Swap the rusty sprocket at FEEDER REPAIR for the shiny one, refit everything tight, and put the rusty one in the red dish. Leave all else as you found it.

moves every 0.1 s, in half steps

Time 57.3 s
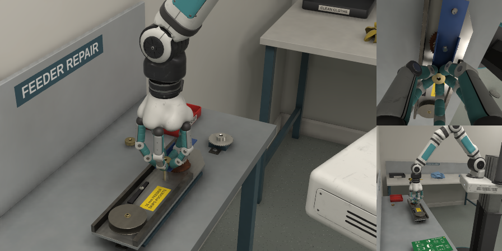C531 R493662492500600500548500412019t500482646i515494646m511512646r490515646l482495646e551521463

R501496501500424500500
R501498501500466500500
R503498500501492501500
hold
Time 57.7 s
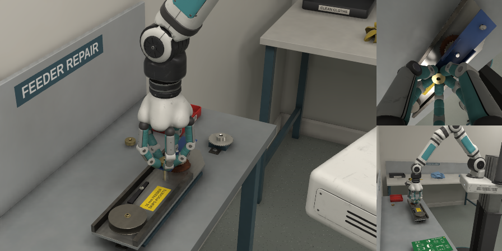C531 R493662493500600500575500434019t500482646i516495646m509513646r489514646l483493646e551521463

Rt500514492i482503489m491485490
R500496500500502500500t500507497i491501496m495493496r504492496l509503496
Rt500499500i499500500m499500500r501500500l500501500
R501498501500506500500i501500500m500501500r500501500l499500500
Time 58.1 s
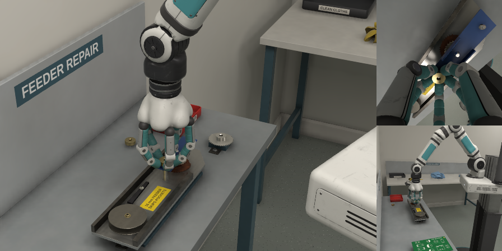C531 R493662493500600500575500434020t500481647i517495646m510514646r489515646l482493646e551521463

R503498500500510500500r499500499
R503498500500534500500t500499499m500500499r499500499l500499499
R503498500500572500500i501499499m501501499r498500499l499499499
R503498500500596500500t500497500i502499499m501502499r498502500l497498500
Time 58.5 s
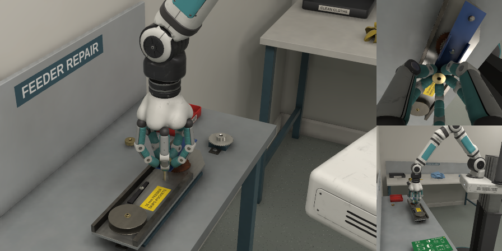C531 R493662493500600500553500415024t500480646i518494646m512516646r488516646l481493646e551521463

R503498500501602501500t500498500i503499499m501502499
R503498500501604501500i502500500r499501500l499500500
R503498500500604500500i501500500
R503498500500604500500i501500501m501501501l500501500
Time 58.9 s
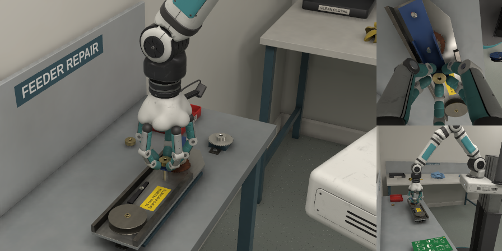C531 R493662493500600500478500402028t500478646i520494646m512517645r487518646l479492646e551521462

R503498500500604500500t500499501i502499501m501501501r500501501
R503498500500604500500m501501501
R503498500500604500500l499500501
R503498500501602501500l499500500
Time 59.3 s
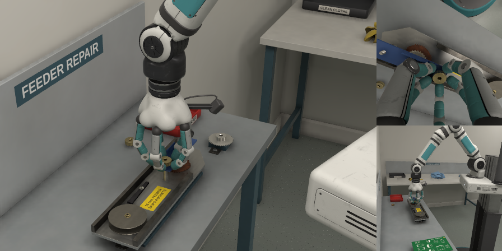C531 R493662493501600500415501447030t500477647i522493646m513518646r487519647l478493646e551521463

R503498500501602501500
R503498500499604501500
R503498500499604501500
R503498500500604500500
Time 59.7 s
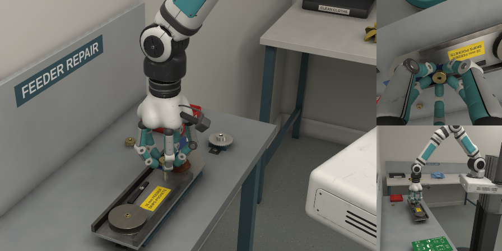C531 R493662493500600500402500521030t500477647i522493646m513518646r487519647l478493646e551520463

R503498500500604500500
R503498500500604500500
R503498500500602500500
R503498500500602500500
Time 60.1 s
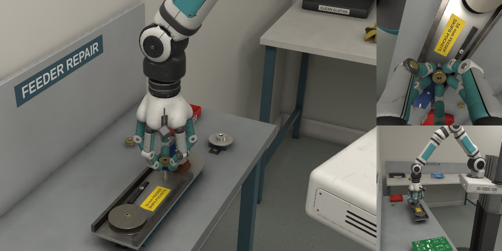C531 R493662492500600500446500584030t500477647i522493646m513518646r487519646l478493646e551521463

R504500501501604501500r499500500
R503498500501604501500
R503498500500604500500
R503498500500604500500
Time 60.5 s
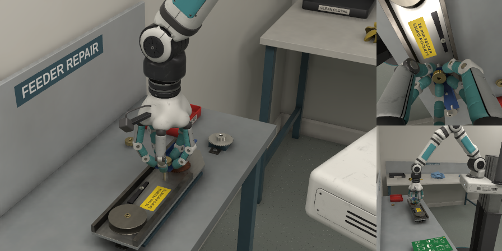C531 R493662493500600500521500598030t500477647i522493646m513518646r486519646l478493646e551521463

R503498500500604500500
R503498500501602501500
R503498500501602501500m500502500
R503498500500604500500
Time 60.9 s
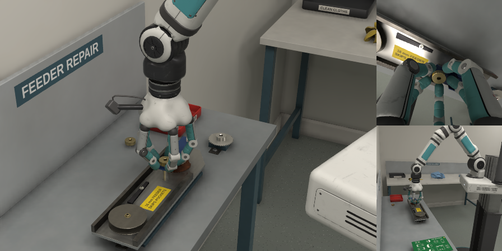C531 R493662493500600500583500555030t500477647i522493646m513518646r486518646l478493646e551521462

R503498500500604500500m500501500
R503498500501604501500
R503498500501590501500
R503498500500552500500
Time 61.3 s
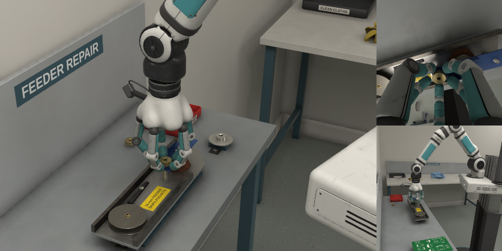C531 R493662493500600500599500484030t500477647i522493646m513519646r486518646l478493646e551521462

R503498500
hold
hold
R503498500499498501500t500503499i499501500m499499500r501498500l501500500
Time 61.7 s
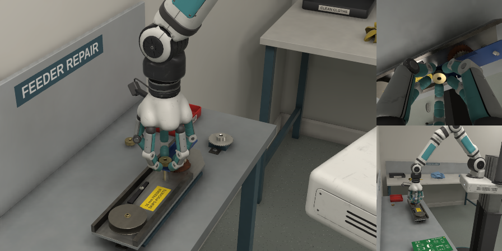C531 R493662493501600500597499477030t500477647i522492646m513519646r486518646l478493646e551521462

R503498500500496503500t500506499i496502500m498497500r503496500l504501500
R504498501501488501500t500505500
R504498498500474500500t500504500i496502500m498496500r503496500l504501500
R503498500500444500500t500499500i495502500m498496500r501500500l504501500
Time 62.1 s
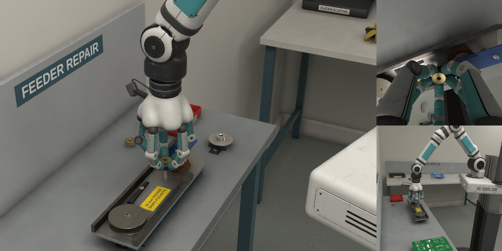C531 R493662492500600500599500487023t500481647i519494647m512516646r488516647l481494646e551520462

R503498500500414500500i499500500m498496500l504502500
R503498500500400500500t500502499i498500499m500499500r502498499l501501500
R503500500500398500500t500506498i494501497m497496497r505494497l505502497
R503500500500396500500t500509496i489503494m495492494r507490494l509504494
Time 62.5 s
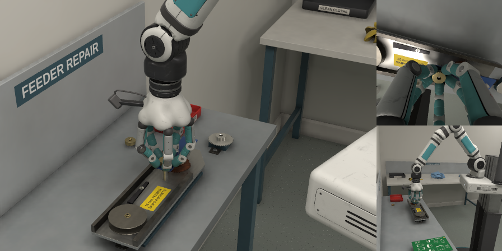C531 R493662493500600500584500554021t500481646i518495647m511515647r489515647l482493647e551520462

R503498500500396500500t500509496i486503493m493490493r508489493l512505493
R503498500500398500500i487503493
R503498500500398500500l510505494
R503498500500398500500
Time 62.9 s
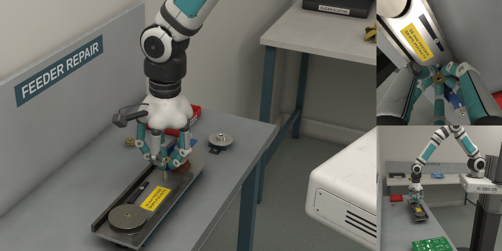C531 R493662492500600500522500597019t500482646i517496646m510515646r490515646l483493646e551520462

R504498501500398500500
R504498501500396500500
R503498500500396500500
R503498500500398500500
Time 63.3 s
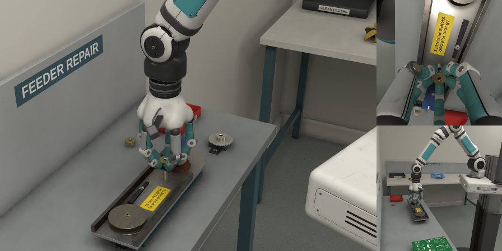C531 R493662492500600500448500585019t500482646i517496646m510515646r490515646l483493646e551520463

R503498500500398500500
R504498501500398500500
R504498501500398500500
R503498500500396500500
